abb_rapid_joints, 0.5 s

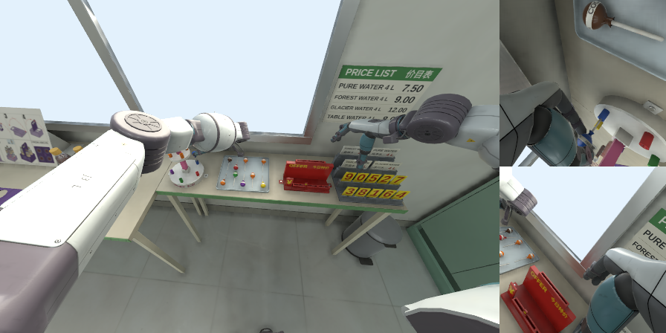R joints 61 95 -51 127 -117 44 -143, 570 -438 264, 10 1 -99, 98 15 10, 119, tips 21 -14 152, 30 130 154, 6 130 154. L joints 100 2 -121 50 52 -101 19, 827 158 105, -30 94 -15, -83 -19 52, 10, tips 22 -36 153, 23 -79 155, 9 -55 81. Torso joints 509. Base. Camera 175 -12 678, 67 -10 -74, -15 -99 0
T_ROB_R: MoveAbsJ [61.4,95.2,-51.0,127.3,-116.8,43.8,-142.5], vmax, fine, tool0;
T_ROB_R: g_MoveTo 119.0;
T_ROB_R: Set_thumb [21.3,-13.6,151.9];
T_ROB_R: Set_index [29.9,129.6,153.6];
T_ROB_R: Set_middle [5.8,130.3,154.5];
T_ROB_L: MoveAbsJ [100.2,1.9,-120.6,50.4,51.6,-100.8,19.3], vmax, fine, tool0;
T_ROB_L: g_MoveTo 10.3;
T_ROB_L: Set_thumb [21.6,-36.3,152.7];
T_ROB_L: Set_index [23.3,-78.7,154.9];
T_ROB_L: Set_middle [8.9,-55.3,81.3];
Set_torso [508.7];
Set_base [0.0,0.0,0.0];

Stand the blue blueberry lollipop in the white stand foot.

T_ROB_R: Set_thumb [21.2,-13.5,151.9];
T_ROB_R: Set_index [30.0,129.5,153.6];
T_ROB_R: Set_middle [5.7,130.2,154.5];
T_ROB_L: MoveAbsJ [100.2,2.0,-120.6,50.5,51.5,-100.7,19.4], vmax, fine, tool0;
T_ROB_L: g_MoveTo 15.8;
T_ROB_L: Set_thumb [21.4,-32.0,152.9];
T_ROB_L: Set_index [22.2,-83.1,155.0];
T_ROB_L: Set_middle [8.9,-55.3,81.0];
